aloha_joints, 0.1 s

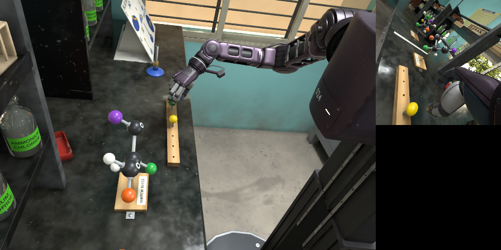R joints -6 49 3 100 90 -56 -64, 430 -284 149, 27 15 -95, 54 79 28, 42, tips 12 12 104, 20 67 105, 5 67 105, -8 34 55, -18 33 50. Torso joints 873. Base. Camera 440 493 727, -6 -75 -66, -99 -4 13
[-0.098, 0.848, 0.055, 1.737, 1.571, -0.980, -1.119, 0.52, 0.012, 0.012, 0.104, 0.020, 0.067, 0.105, 0.005, 0.067, 0.105, -0.008, 0.034, 0.055, -0.018, 0.033, 0.050, 0.873, 0.000, 0.000, 0.000]

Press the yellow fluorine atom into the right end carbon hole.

[-0.100, 0.821, 0.045, 1.682, 1.582, -0.973, -1.187, 0.52, 0.013, 0.011, 0.104, 0.020, 0.067, 0.105, 0.005, 0.067, 0.105, -0.008, 0.034, 0.055, -0.018, 0.033, 0.050, 0.873, 0.000, 0.000, 0.000]
